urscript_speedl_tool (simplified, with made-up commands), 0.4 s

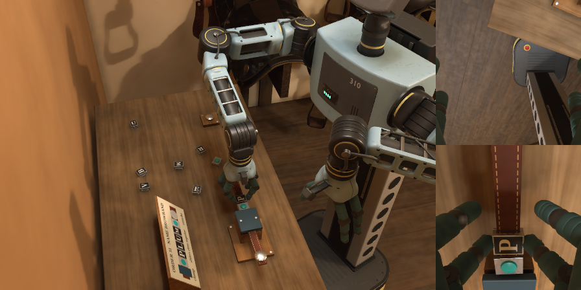R 46 1002 837, 0 100 0, 98 0 22, 44, tips 19 -30 131, 19 30 131, -19 21 134, -19 -21 134. L 232 803 612, 0 100 0, -54 0 84, 112, tips 19 66 131, 19 -66 131, -19 -66 131, -19 66 131. Base. Camera 1071, -1 70 72, 100 1 0

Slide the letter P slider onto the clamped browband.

right: speedl(in_tool([-0.005, 0.002, -0.001, 0.00, 0.00, 0.00]), a=5)
right: rq_move(156)
right: set_thumb([0.000, 0.000, 0.000])
right: set_index([0.000, 0.000, 0.000])
right: set_middle([0.000, 0.000, 0.000])
right: set_ring([0.000, 0.000, 0.000])
left: speedl(in_tool([0.000, 0.001, 0.000, 0.00, 0.00, 0.00]), a=5)
left: rq_move(0)
left: set_thumb([0.000, 0.000, 0.000])
left: set_index([0.000, 0.000, 0.000])
left: set_middle([0.000, 0.000, 0.000])
left: set_ring([0.000, 0.000, 0.000])
set_base([0.000, 0.000, 0.000])
